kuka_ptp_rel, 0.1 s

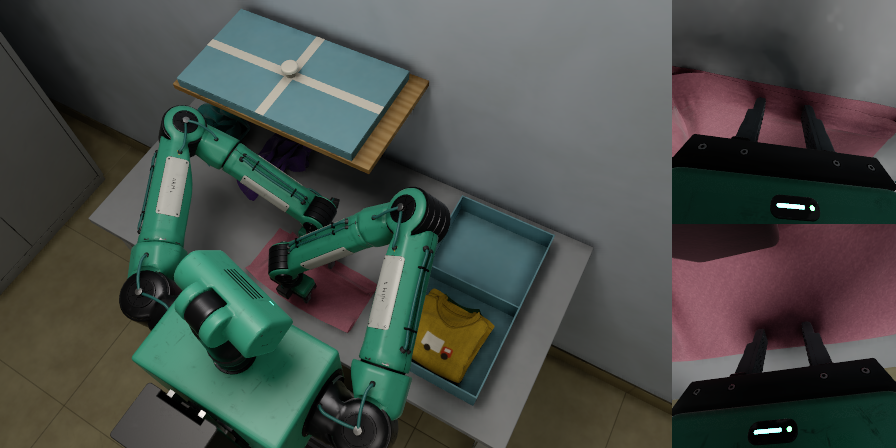R joints 108 -11 -120 115 89 -55 125, 330 113 23, 6 1 -100, -4 -100 -1, 44. L joints 100 30 -121 118 90 -64 -97, 447 111 21, -8 1 -100, -4 -100 0, 45. Torso joints 585. Base. Camera -96 -393 1452, 39 32 -86, 52 -85 -8

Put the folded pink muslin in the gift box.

R: PTP_REL {A1 -0.16, A2 -0.07, A3 -0.16, A4 -0.07, A5 -0.18, A6 0.07, A7 0.07}
L: PTP_REL {A1 -0.16, A2 0.02, A3 -0.10, A4 -0.06, A5 -0.19, A6 0.10, A7 -0.01}
